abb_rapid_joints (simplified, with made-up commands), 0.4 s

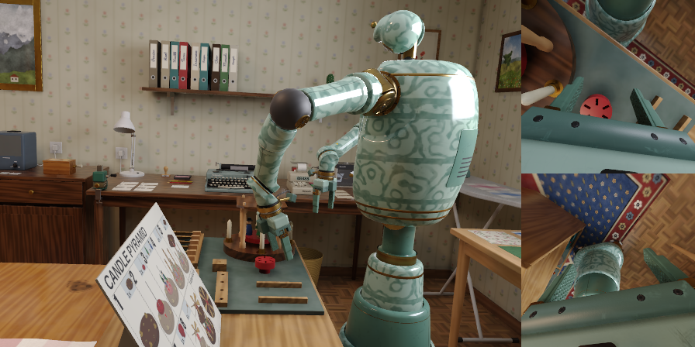R joints 75 36 -114 100 -132 71 -126, 370 -173 85, 0 1 -100, 0 -100 -1, 110. L joints 46 82 -96 113 98 -52 -77, 194 364 74, -15 -29 -94, -90 45 1, 78. Torso joints 455. Base. Camera -486 1351 483, 61 -78 -15, -78 -62 5
T_ROB_R: MoveAbsJ [74.8,35.8,-113.6,100.3,-132.1,70.9,-125.9], v10, fine, tool0;
T_ROB_R: g_MoveTo 110.0;
T_ROB_L: MoveAbsJ [45.9,81.9,-96.3,112.6,97.6,-51.5,-77.4], v10, fine, tool0;
T_ROB_L: g_MoveTo 77.5;
Set_torso [454.8];
Set_base [0.0,0.0,0.0];

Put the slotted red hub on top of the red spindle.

T_ROB_L: MoveAbsJ [46.6,80.3,-93.9,99.1,118.4,-56.1,-96.6], v150, fine, tool0;
Set_base [0.0,0.1,0.0];
